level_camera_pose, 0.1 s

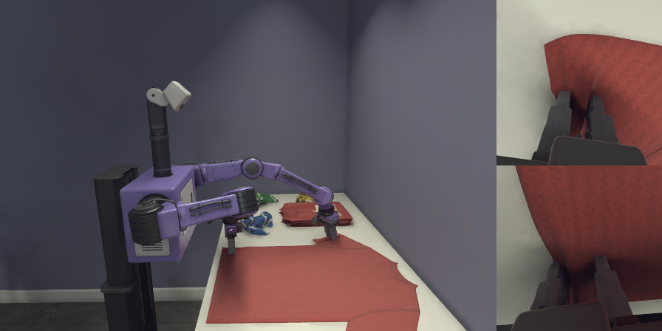R -93 641 1298, 0 100 0, 7 0 -100, 32. L 359 638 1388, 22 97 14, 51 0 -86, 19. Base. Camera 1456, -1 21 98, 100 3 0
R477660574500600500507500400032 L590660597522597514551500414019 B500500500

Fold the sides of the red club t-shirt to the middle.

R477661573500600500507500400022 L591660596522597513551500414013
